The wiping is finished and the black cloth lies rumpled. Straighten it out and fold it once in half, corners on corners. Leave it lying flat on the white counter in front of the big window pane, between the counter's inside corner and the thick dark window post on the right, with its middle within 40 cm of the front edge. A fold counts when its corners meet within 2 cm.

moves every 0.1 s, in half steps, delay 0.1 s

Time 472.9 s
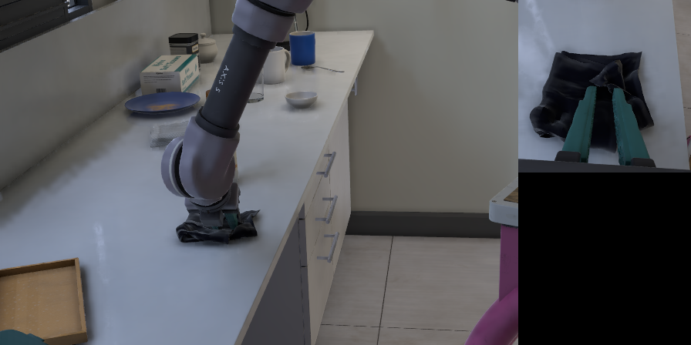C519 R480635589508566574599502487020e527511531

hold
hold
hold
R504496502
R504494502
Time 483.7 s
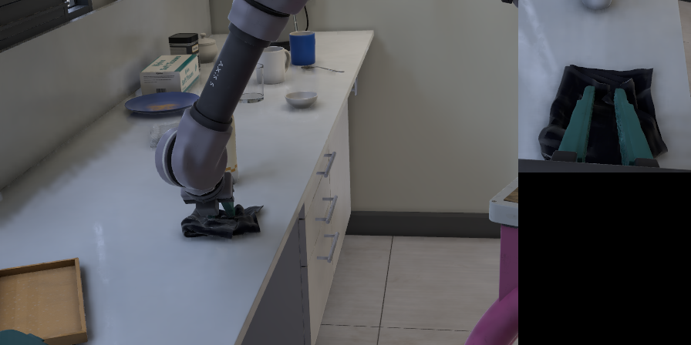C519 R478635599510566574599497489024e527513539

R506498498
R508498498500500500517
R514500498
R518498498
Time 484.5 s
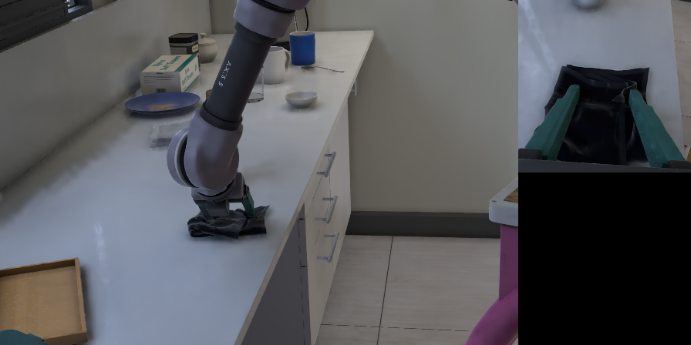C519 R483635598509566575599498489060e527511538

R506486498
R504474496
R504466496
R502468494
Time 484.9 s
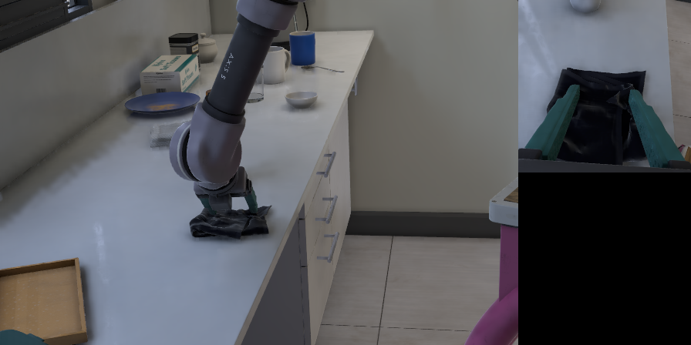C519 R484631598509566574599498489060e528508537

R502480496
hold
hold
R512496484500502504475
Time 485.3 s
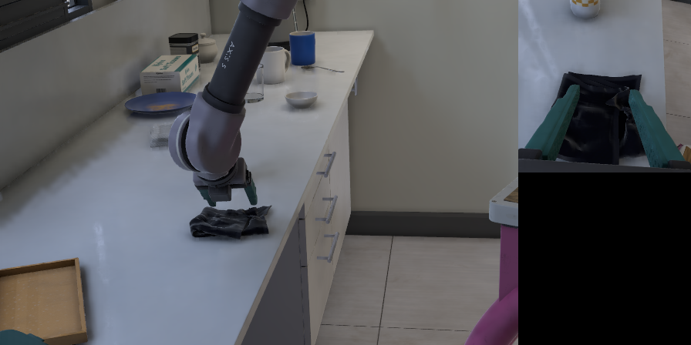C519 R484628597509566574599498489060e529505537

R520496470498502506460
R520506470498502506500e504490488
R516518480498502504500
R510522490
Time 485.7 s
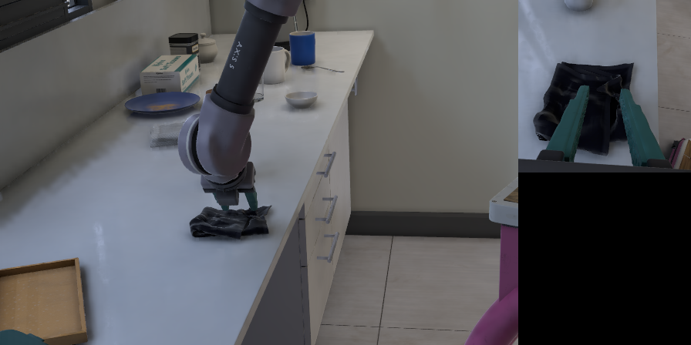C519 R487629592508567574599502488023e530502534

R504522498
R502520502
R502514502
hold
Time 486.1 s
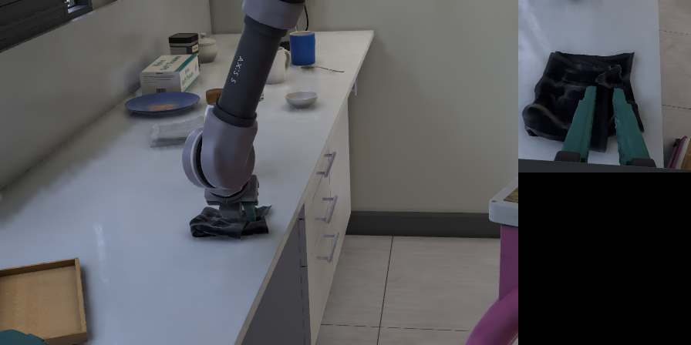C519 R488634592508568573599502488020e529506534

R502500500
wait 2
R502496500
R502494500
R502494500
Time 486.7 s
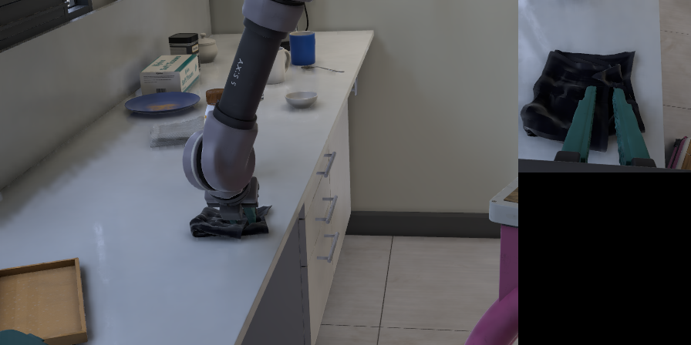C519 R488635592508568573599502488020e529507533

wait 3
R502496500500500500490
R502496500500500500490
R502498498500500500490
hold
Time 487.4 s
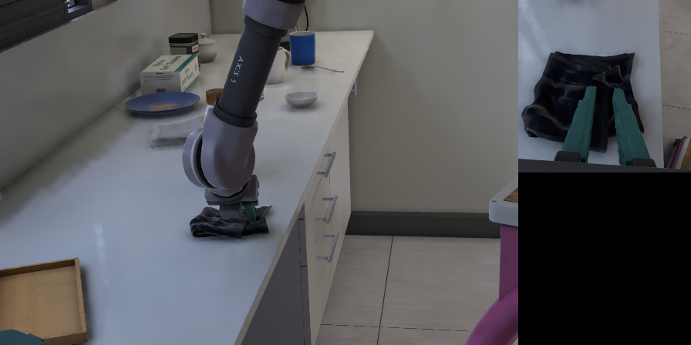C519 R488634592508568573599502488020e529506534

R502498500500500502493
R502498500500500502495
R502496500500500500495
hold
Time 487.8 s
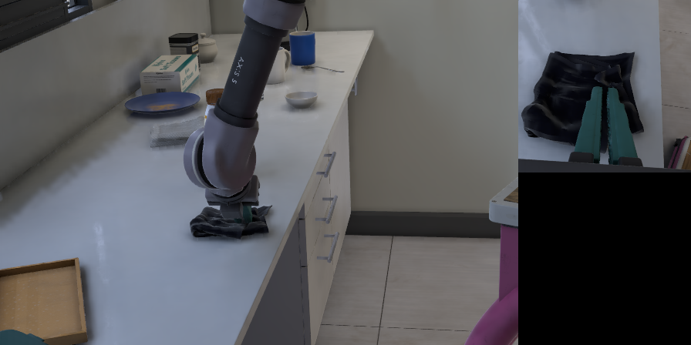C519 R488634592507568573599502488003e529506533

hold
R502498498
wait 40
R498492500
R494484500
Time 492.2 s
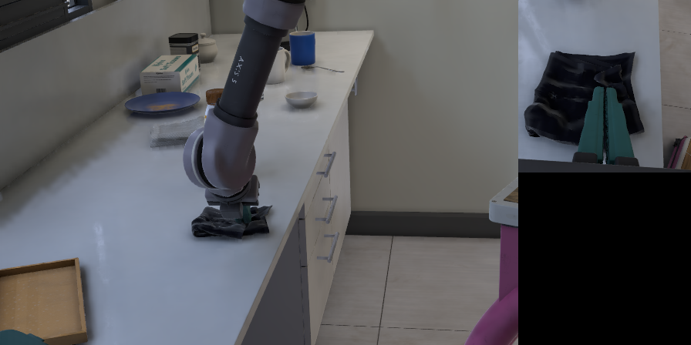C519 R488634592508568573599502488002e529506534

R488476502
R478470504
R472470504
R474476502
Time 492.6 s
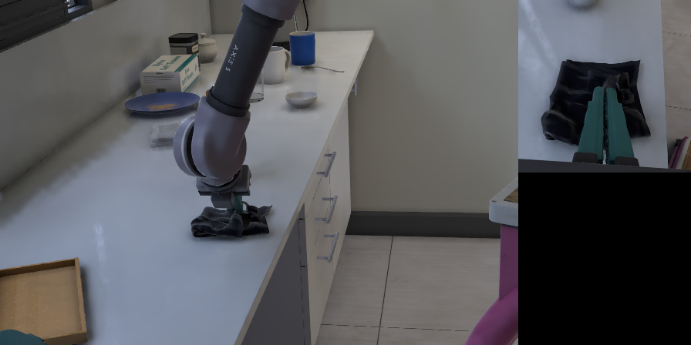C519 R484629593508568573599502488002e530504535

R482484500
R494492500
R500496500
hold
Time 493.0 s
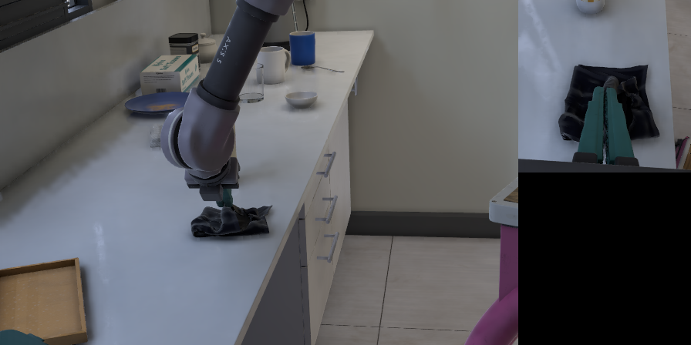C519 R480627593508568573599502488002e530503536

hold
R484482502502496494500
R464468505502494488500
R444466507504492486500
R426474509504490486500
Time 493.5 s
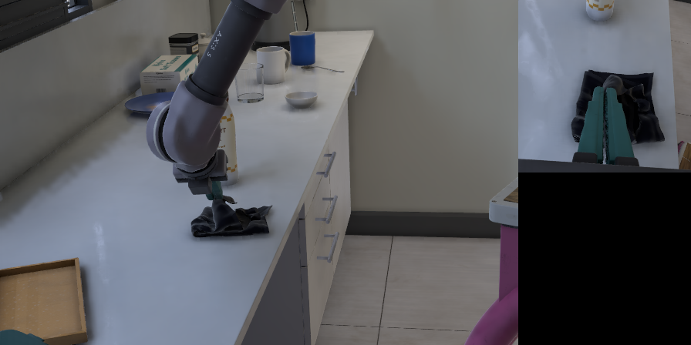C519 R475623594510566574599496491002e530504537

R418494509504490488500
R418514511504490490500
R424532509502490490500
R430542511502492492500
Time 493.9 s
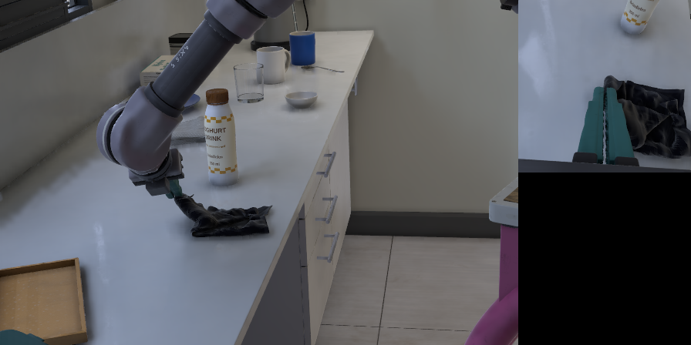C519 R457623596510564576599487498002e525518540

R438546519504490496500
R446542529504490498500
R459524537504490498500
R473506538502490500518
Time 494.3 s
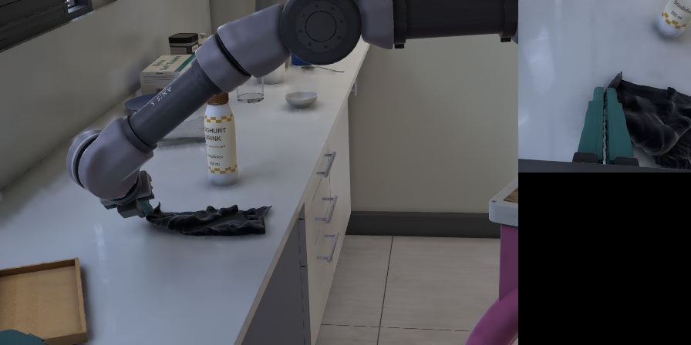C519 R444633602509562578598482503002e522542543

R486494522
hold
R500494500
R500490500500500502506
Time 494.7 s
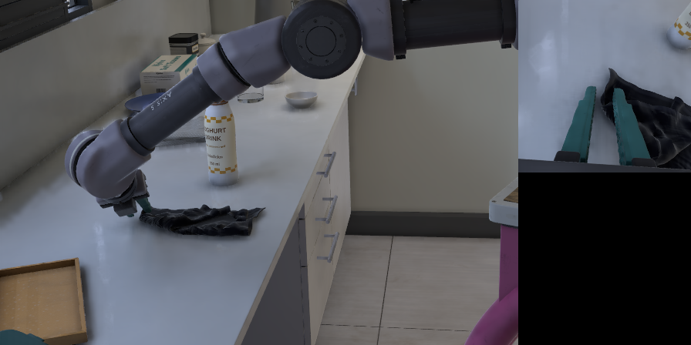C519 R441633606506561579598482507020e522548546

R498480498
R496468498500498500509
R502462494500492500500
R514458492498486502507
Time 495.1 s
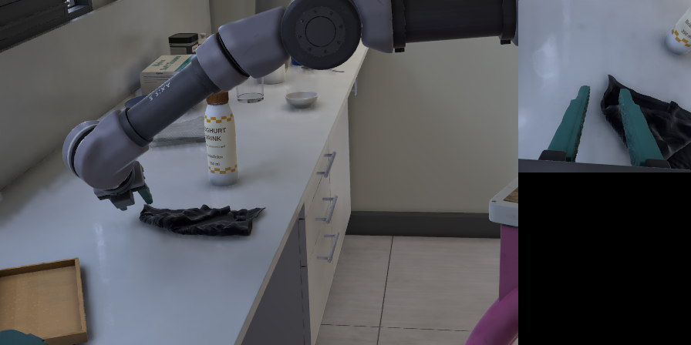C519 R440629606504561579598483508036e522545546

R530462488498478504500
R544470489496470504506
R552476485494466504500
R558476485494466504507
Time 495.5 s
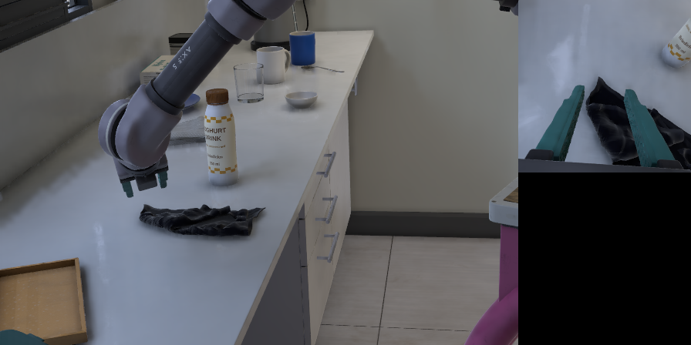C519 R447621603487563577595486527049e525519543

R558476483496466504500e534404481
R558476483496466506507e534416483
R558478483494466504500
R558478485494466504507
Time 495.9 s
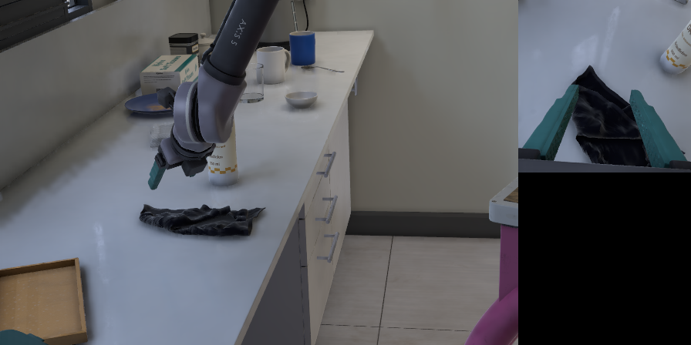C519 R459616600465564568585491552063e533497539

R558478485496464504500e541436545
R558478485496464504507e551438593
R554476485494464504500e560446625
R550474485494464504504e568458635
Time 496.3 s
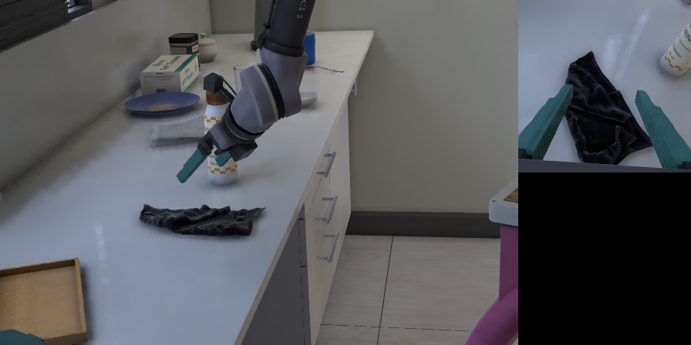C519 R472612596447566554569496572077e542483548

R542476487496468506500e564472619
R534480489498476506500e551484589
R518488492498486504500e531492550
Re512498518
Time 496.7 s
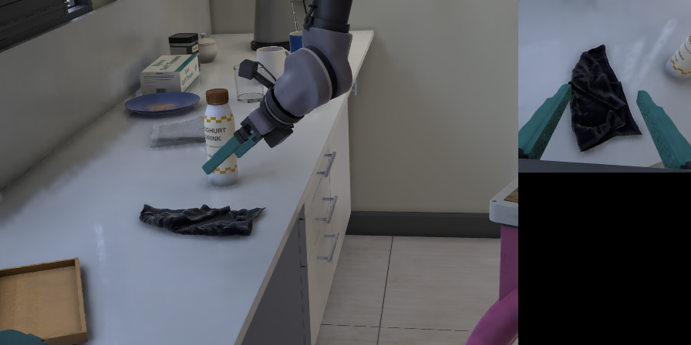C519 R481608593435565540553500585080e555476572

R500498498500498500500
hold
R500498500500500500488
R498510508500492500500e507514536
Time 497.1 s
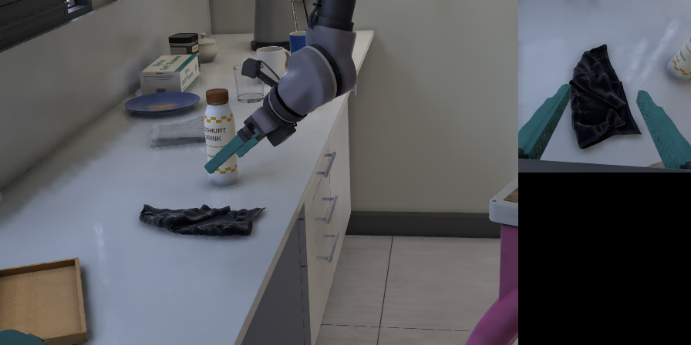C519 R481608593435565539551500586080e557476574

R494524516500482500469e517532574
R492538526500474500500e528552608
R488548530498468500460e542568629
R487550534498464500469e554580633
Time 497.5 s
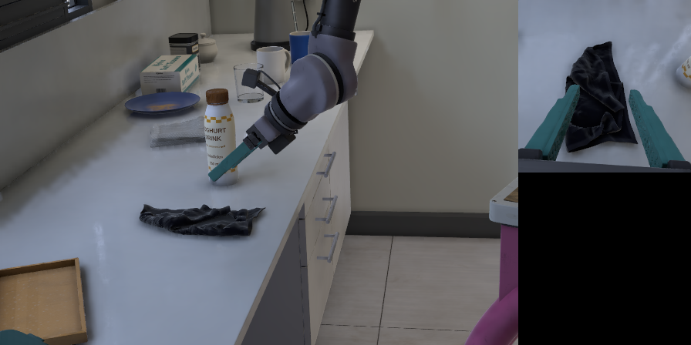C519 R479615597430566529538500592045e560482588

R487550532498464502478e562586625
R490546526498468502500e558586605
R492542520498474500500e549578579
R494538512498486500500
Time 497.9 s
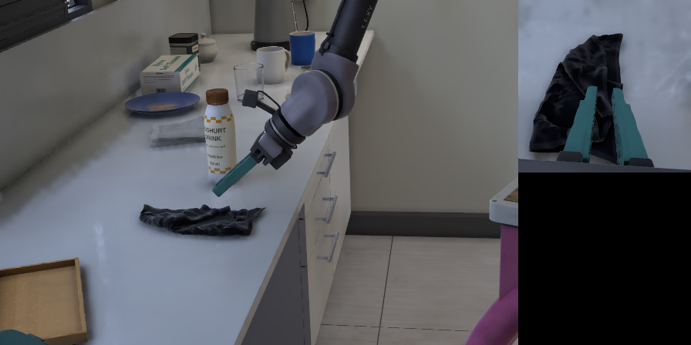C519 R476626604425566510515501599018e572500613

R496534504
R496526498
R498520498
R500510498
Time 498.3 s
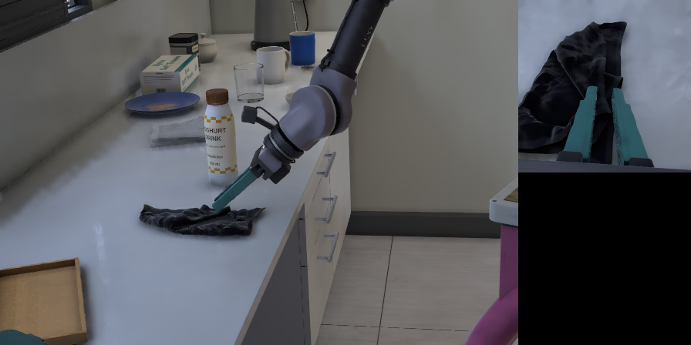C519 R475633605425566507511502599018e574511620

hold
hold
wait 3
R498496496
hold
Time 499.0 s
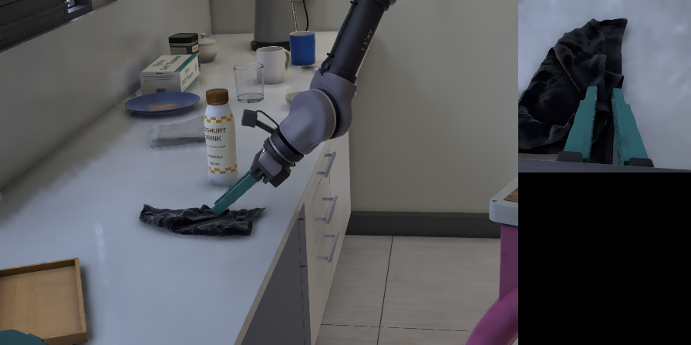C519 R475634605425566507511502599018e574512620

hold
hold
R502498498500500500482
hold
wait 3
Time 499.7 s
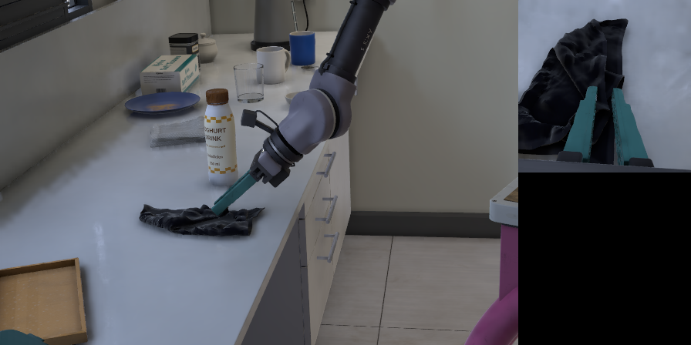C519 R475634605425566507511503599014e574512620

hold
R498494496
R494486496
R488478494
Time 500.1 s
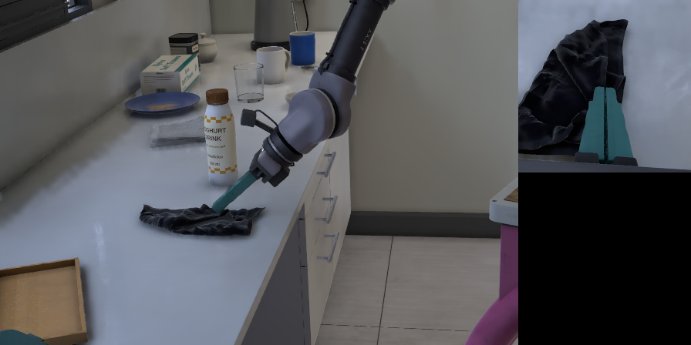C519 R475634605425566507511503599001e574512620

R480472490
R474472488
R476476490
R484484492
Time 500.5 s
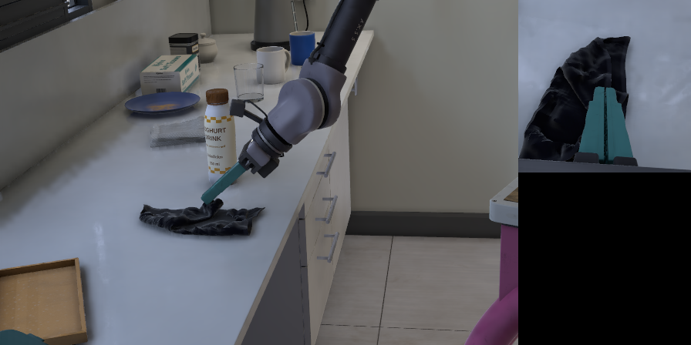C519 R470629603425566507511502599001e572508617

R494492494
hold
hold
R488488494504508500500
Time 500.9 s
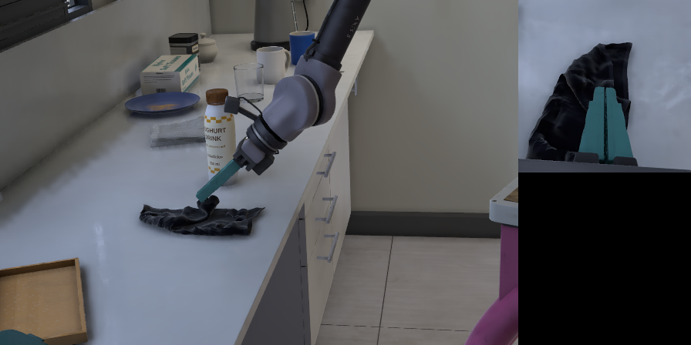C519 R468627603425566507511503599001e570507615

R474478488506518500500
R462470479508526500500
R456466479512530500500
R452464475512534500500e424462383
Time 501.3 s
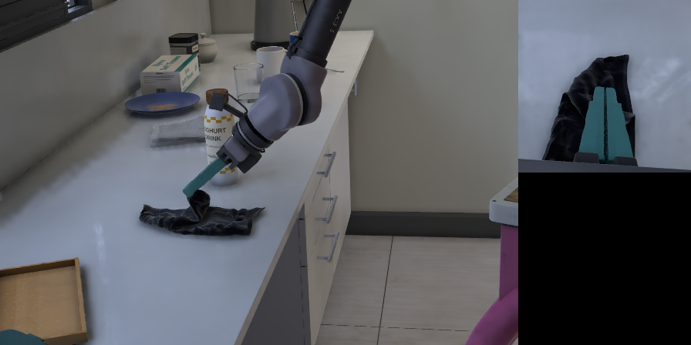C519 R462623600427565520525498597001e562501606

R452468473512536500500e428470377
R454474471510534498500
R454478471510534496500
R456484469510536494500
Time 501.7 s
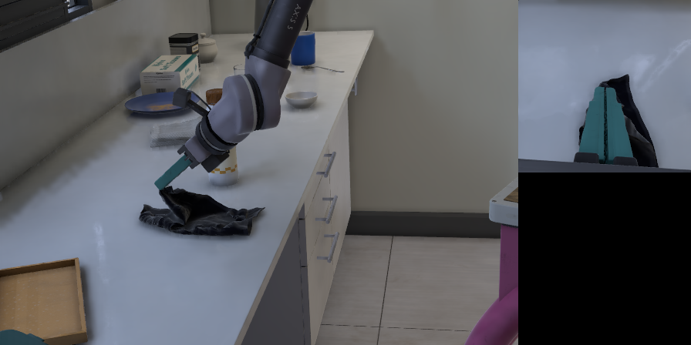C519 R451617595436563543549491587001e546496582

R457490463508536494500
R459496461508536494500
R463502459508534494500
R469512457508534494500
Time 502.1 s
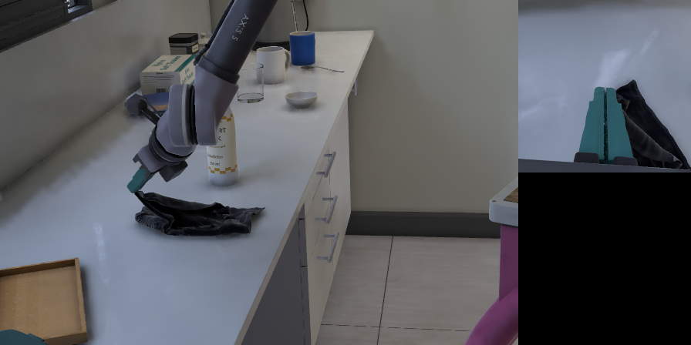C519 R442616588452563561569483571001e535500559

R473518456506536492500
R477524456506536492500
R481528456504534492500
R485530458504530494500
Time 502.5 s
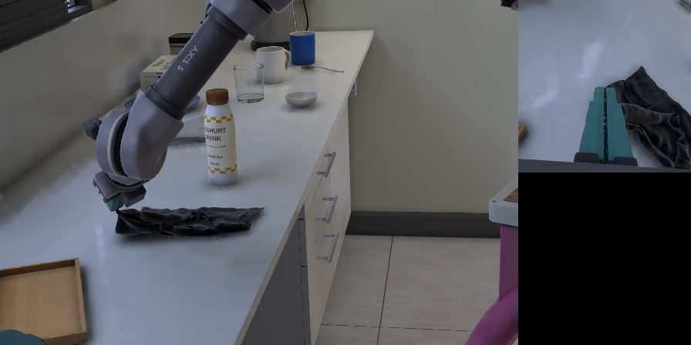C519 R435621578474562574584476549001e526516545

R489530462502526494500
R495532466502524494500
R498532470502522496500
R500528472502520498500
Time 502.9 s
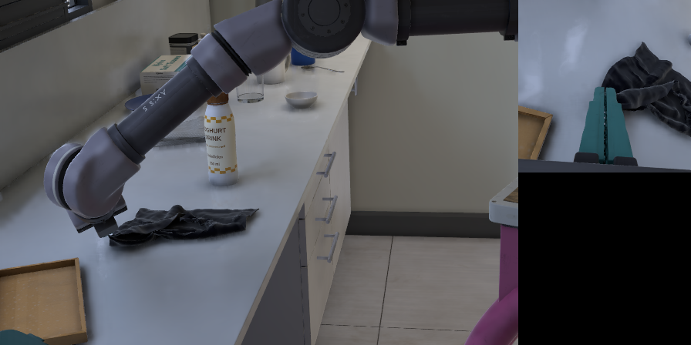C519 R433629570493562578590471531001e522540535

R502520480500516498519
R502508490500508498500
R502496498
R502490500
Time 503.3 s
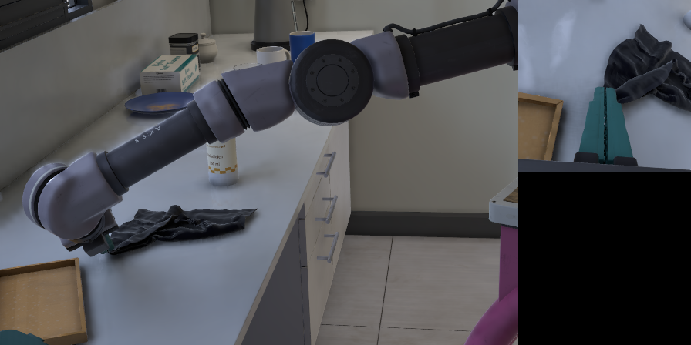C519 R433633566502562579592469523001e523561527

R500486500500500502525
R496478498
R494472498500498500509
R500466500500494502500
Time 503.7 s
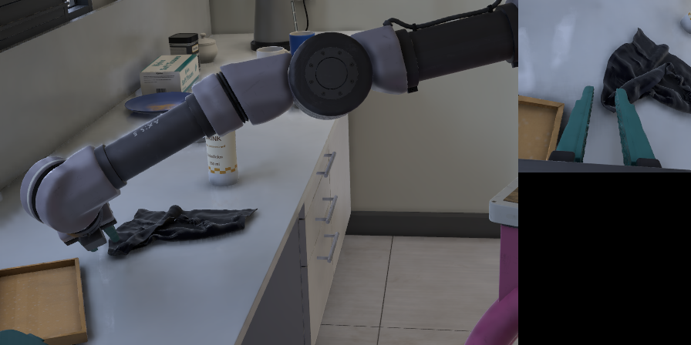C519 R432630566501562579592469523035e523559527

R510462504498492502507
R524464508496486504500
R536474513496480506500
R544478515494478508507
